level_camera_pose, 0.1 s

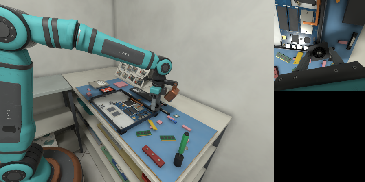R 124 363 587, 0 100 0, 49 0 87, 61. Camera 431, 2 43 90, 100 -5 0
R531591397500600500549500587061

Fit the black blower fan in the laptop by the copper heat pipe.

R520591403499600500505500600057
